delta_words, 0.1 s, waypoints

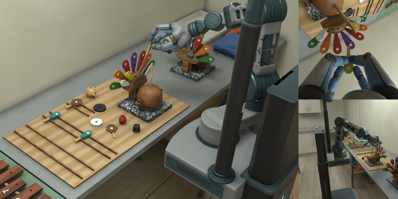R 73 825 1627, -84 51 19, -52 -85 2, 21, tips 0 -10 157, 12 0 157, 0 30 157, -29 0 157. Base. Camera 1114, 3 56 83, 100 -6 0

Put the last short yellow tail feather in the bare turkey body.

R right 11 down 36 away 40 tipnear 4 cw 1 tipright 1 close 16t500501499i497500498m500497499r503500499 B500500500
